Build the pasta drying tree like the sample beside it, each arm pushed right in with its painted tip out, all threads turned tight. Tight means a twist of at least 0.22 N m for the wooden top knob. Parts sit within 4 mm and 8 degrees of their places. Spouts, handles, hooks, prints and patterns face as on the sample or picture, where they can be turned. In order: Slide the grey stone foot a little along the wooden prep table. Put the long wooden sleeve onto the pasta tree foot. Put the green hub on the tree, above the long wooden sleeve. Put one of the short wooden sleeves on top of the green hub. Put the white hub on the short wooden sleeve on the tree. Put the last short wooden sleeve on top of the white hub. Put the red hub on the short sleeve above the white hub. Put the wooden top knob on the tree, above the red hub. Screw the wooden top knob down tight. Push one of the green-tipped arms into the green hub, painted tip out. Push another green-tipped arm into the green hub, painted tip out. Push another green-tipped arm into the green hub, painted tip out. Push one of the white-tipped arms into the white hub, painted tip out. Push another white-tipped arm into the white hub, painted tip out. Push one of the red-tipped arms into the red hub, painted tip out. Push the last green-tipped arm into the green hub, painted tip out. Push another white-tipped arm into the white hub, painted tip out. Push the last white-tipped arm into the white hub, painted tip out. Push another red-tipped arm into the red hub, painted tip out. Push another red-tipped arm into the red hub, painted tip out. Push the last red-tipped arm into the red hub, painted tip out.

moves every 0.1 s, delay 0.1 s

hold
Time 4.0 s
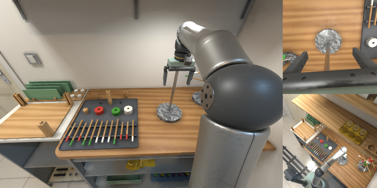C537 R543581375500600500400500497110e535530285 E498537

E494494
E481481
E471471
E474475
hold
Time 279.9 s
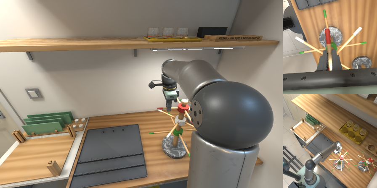C531 R536601375509600499498501600009e531531285 E491530

R504500497501496500500
R502500511500522499500
R502500503499505499500
R504500490500479500500
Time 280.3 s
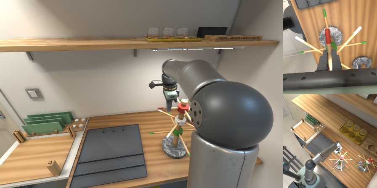C531 R536601375509600499499501600009e531531285 E491530

R503500497501495500500
R502500510500521499500
R503500503499505499500
R504500491500480500500
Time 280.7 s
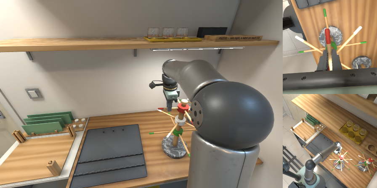C531 R537601375509600499498501600009e531531285 E491530

R503500498501496500500
R501500510500520499500
R502500502499505499500
R503500491500481500500
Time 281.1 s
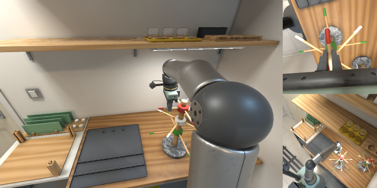C531 R537601374509600500494501600009e531531284 E491530

R503500498501496500500
R502500509500519499500
R502500502499504499500
R503500491500482500500
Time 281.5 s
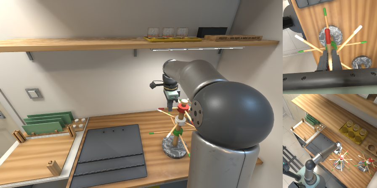C531 R537601375509600499497501600009e531531285 E491530

R503500498501496500500
R502500509500518499500
R503500503500504499500
R503500492500483500500
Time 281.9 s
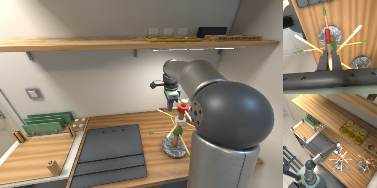C531 R538601374509600500493501600009e531531284 E491530

R502500498500497500500
R502500509500517499500
R503500503500504499500
R503500492501483500500
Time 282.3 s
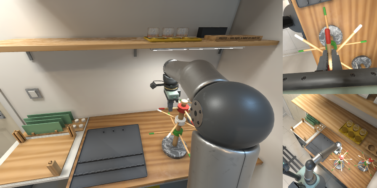C531 R538601374509600500493501600009e531531285 E491530

R503500498501496500500
R502500508500516499500e503503512
R503500503499504499500
R504500494500485500500
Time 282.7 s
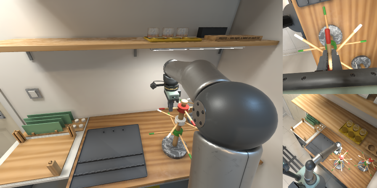C531 R538601375509600500496501600009e532531285 E491530

R502500499501497500500
R502500508500515500500
R503500503500503499500
R504500493500485499500
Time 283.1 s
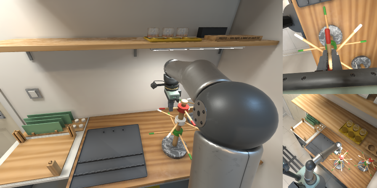C531 R538601375509600500493500600009e532531284 E491530

R503500498500497500500
R503500508500515500500
R503501503500503499500
R503501493500485500500
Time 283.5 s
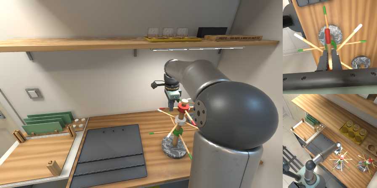C531 R539601375509600500492500600009e532531284 E491530

R503500498500496500500
R502500507500513499500
R499501505500509499500
R497501498500497500500
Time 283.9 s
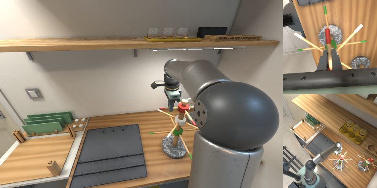C531 R538601375509600500495501600009e532531285 E491530

R498500498500495500500
hold
hold
R500500500501499500514
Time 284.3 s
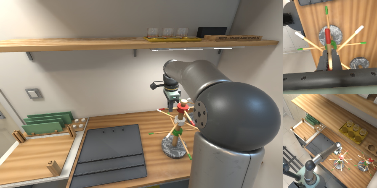C531 R538601374509600500491501600009e532531284 E491530

hold
R499500500500500500500
hold
R500500500
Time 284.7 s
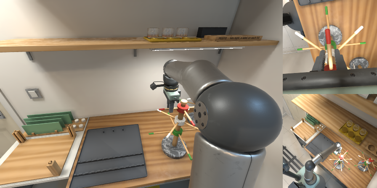C531 R537601374509600501490500600023e532531284 E491530

hold
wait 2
R498487500
R495475499500500499540
R483471495501500493540
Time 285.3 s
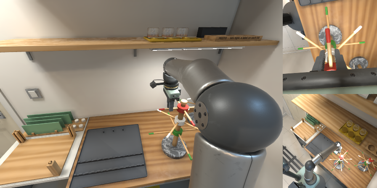C531 R537597374509600501490500600023e532531284 E491530

R469475493501500487540
R455486494502500481540
R450497497502500479533
R456501499501500484500
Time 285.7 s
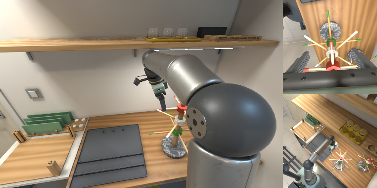C531 R521588372531595503490500600110e528531282 E491530

R469501500501500491500
R485501500
R495501500
hold
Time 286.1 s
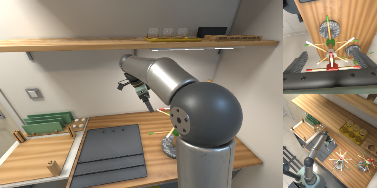C531 R510589372542591504490500600110e523532287 E491530

hold
hold
hold
hold
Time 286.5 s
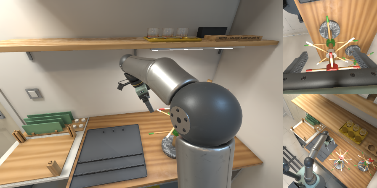C531 R510589372542591504490500600110e523532287 E491530

hold
hold
hold
hold
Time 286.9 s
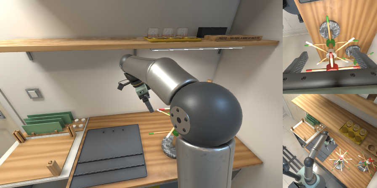C531 R510589372542591504490500600110e523532287 E491530

done
